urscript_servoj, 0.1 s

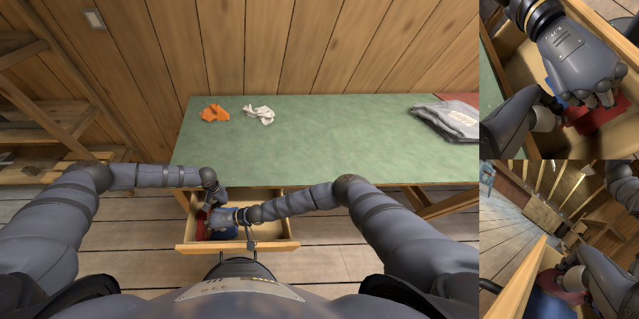R joints 55 17 -121 87 55 14 -4, 309 123 744, -2 50 -86, -2 86 50, 0, tips 15 39 125, 22 54 127, 3 53 127, -13 48 122, -28 49 110. L joints 63 30 -106 93 64 -57 -16, 413 125 744, -1 50 -86, -3 86 50, 0, tips 17 -40 125, 22 -54 126, 8 -50 127, -12 -47 122, -28 -49 109. Torso joints 748. Base. Head 0 52. Camera 125 0 1452, 62 0 -79, 0 -100 0
servoj([0.9557, 0.3003, -2.1072, 1.5107, 0.9587, 0.2413, -0.0699]) # right
rq_move(255) # right
set_thumb([0.015, 0.039, 0.125]) # right
set_index([0.022, 0.054, 0.127]) # right
set_middle([0.003, 0.053, 0.127]) # right
set_ring([-0.013, 0.048, 0.122]) # right
set_little([-0.028, 0.049, 0.110]) # right
servoj([1.1044, 0.5289, -1.8531, 1.6313, 1.1227, -0.9966, -0.2796]) # left
rq_move(255) # left
set_thumb([0.017, -0.040, 0.125]) # left
set_index([0.022, -0.054, 0.126]) # left
set_middle([0.008, -0.050, 0.127]) # left
set_ring([-0.012, -0.047, 0.122]) # left
set_little([-0.028, -0.049, 0.109]) # left
set_torso([0.748])
set_base([0.000, 0.000, 0.0000])
set_head([0.0005, 0.9069])

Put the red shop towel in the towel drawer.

servoj([0.9595, 0.3134, -2.1610, 1.4776, 0.9330, 0.3101, -0.0431]) # right
set_thumb([0.020, 0.077, 0.106]) # right
set_index([0.019, 0.032, 0.116]) # right
set_middle([0.005, 0.041, 0.120]) # right
set_ring([-0.012, 0.048, 0.122]) # right
servoj([1.0885, 0.4600, -1.8754, 1.5661, 1.1151, -0.9700, -0.2594]) # left
set_thumb([0.020, -0.076, 0.107]) # left
set_index([0.019, -0.032, 0.116]) # left
set_middle([0.005, -0.038, 0.120]) # left
set_ring([-0.012, -0.048, 0.122]) # left
set_base([0.000, 0.000, -0.0001])
